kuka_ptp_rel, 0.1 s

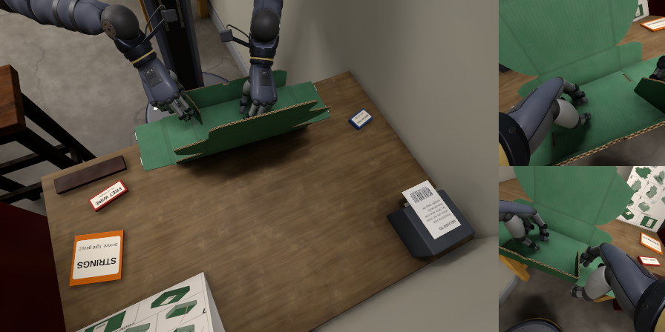R joints -3 28 -39 118 2 -59 60, 399 -74 51, 2 37 -93, 100 -6 0, 52, tips 16 13 124, 23 80 125, 6 80 125, -10 40 65, -21 39 59. L joints 0 16 -27 102 12 -50 34, 467 67 20, 4 -37 -93, -100 5 -6, 20, tips 15 -29 125, 23 -64 126, 6 -65 125, -10 -40 66, -21 -39 60. Torso joints 803. Base. Camera 844 -111 631, -35 19 -92, 39 92 5

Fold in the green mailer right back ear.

R: PTP_REL {A1 -0.87, A2 1.02, A3 0.44, A4 1.14, A5 -0.37, A6 -0.10, A7 0.01}
R: GRIP(67.4)
L: PTP_REL {A1 -0.03, A2 0.00, A3 0.00, A4 0.05, A5 -0.02, A6 -0.01, A7 0.01}
L: GRIP(26.2)
